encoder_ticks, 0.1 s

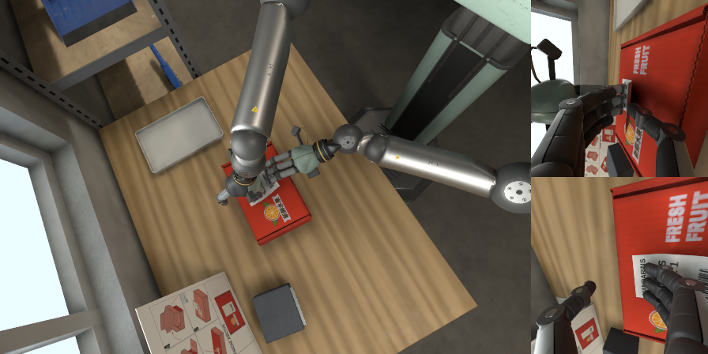R joints 82 11 -111 47 -58 -6 -33, 733 -172 891, 29 -10 -95, -91 28 -31, 69, tips 0 -44 145, 23 43 146, 0 42 147, -23 43 147. L joints 49 11 -99 81 27 -44 64, 625 -145 912, 82 -41 -40, -39 13 -91, 19, tips 0 20 144, 23 -13 146, 0 -16 147, -23 -15 146. Torso joints 837. Base. Camera 737 75 1716, -11 -27 -96, -72 68 -11
2981,2178,781,2588,1391,1978,1673,69,0,-44,145,23,43,146,0,42,147,-23,43,147,2601,2172,926,2966,2352,1550,2774,19,0,20,144,23,-13,146,0,-16,147,-23,-15,146,837,0,0,2048

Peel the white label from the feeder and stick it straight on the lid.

2968,2170,777,2569,1404,1980,1666,69,0,-44,145,23,43,146,0,43,147,-23,43,147,2601,2170,927,2962,2348,1552,2776,32,0,29,144,23,-18,146,0,-19,147,-23,-19,146,837,0,0,2048
